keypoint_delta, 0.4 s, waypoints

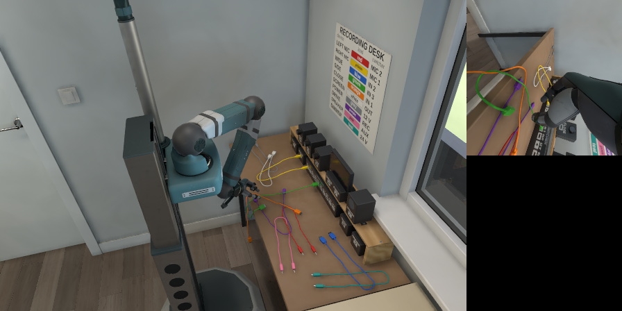R 11 1132 1192, 73 68 4, -3 -3 100, 17, tips 15 25 125, 15 69 126, 6 43 74. Base. Camera 1219, -5 60 80, 100 9 0

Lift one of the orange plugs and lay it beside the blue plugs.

R577482516462527462481526469t500500500i500500500m500500500 B502500500
